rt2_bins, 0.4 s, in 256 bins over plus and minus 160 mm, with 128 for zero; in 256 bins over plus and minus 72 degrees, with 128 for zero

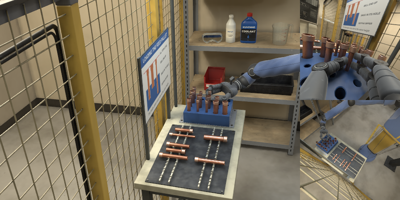R 853 -534 97, 39 92 -6, 90 -36 22, 7, tips 0 -16 176, 15 17 177, -15 10 178. Base. Camera 140 1022 976, 52 -72 -46, -83 -55 -7

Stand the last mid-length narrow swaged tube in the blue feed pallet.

0 128 128 123 128 128 128 255 128 128 128 128 128 128 128 128 128 128 128 128
